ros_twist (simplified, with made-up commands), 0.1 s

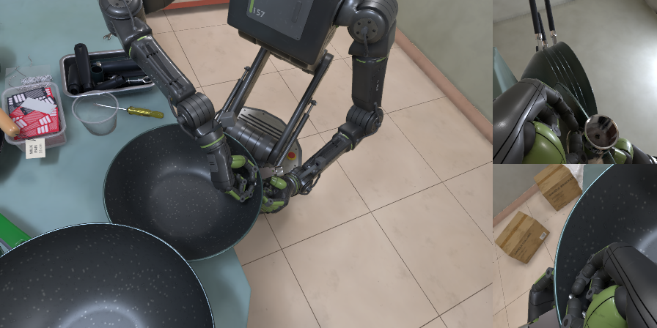R 463 175 82, -43 74 -52, 89 25 -38, 0, tips 17 35 105, 19 56 108, 6 43 71, -10 40 63, -21 40 56. L 464 174 85, 41 -77 49, -82 -54 -16, 0, tips 17 -35 107, 18 -56 109, 7 -45 63, -10 -42 56, -22 -42 51. Camera 849 244 750, -53 -15 -83, -48 86 16

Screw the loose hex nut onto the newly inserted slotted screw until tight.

right_twist: {linear: {x: 0.000, y: 0.000, z: 0.000}, angular: {x: 0.00, y: 0.00, z: 0.00}}
right_gripper: {position: 0.000}
right_thumb: {thumb_x: 0.000, thumb_y: 0.000, thumb_z: 0.000}
right_index: {index_x: 0.000, index_y: 0.000, index_z: 0.000}
right_middle: {middle_x: 0.000, middle_y: 0.000, middle_z: 0.000}
right_ring: {ring_x: 0.000, ring_y: 0.000, ring_z: -0.016}
right_little: {little_x: -0.002, little_y: -0.001, little_z: -0.010}
left_twist: {linear: {x: 0.007, y: -0.008, z: 0.005}, angular: {x: 0.03, y: -0.03, z: 0.05}}
left_gripper: {position: 0.000}
left_thumb: {thumb_x: 0.000, thumb_y: 0.000, thumb_z: 0.000}
left_index: {index_x: 0.000, index_y: 0.000, index_z: 0.000}
left_middle: {middle_x: 0.000, middle_y: 0.000, middle_z: 0.000}
left_ring: {ring_x: 0.000, ring_y: 0.000, ring_z: 0.000}
left_little: {little_x: 0.000, little_y: 0.000, little_z: 0.000}
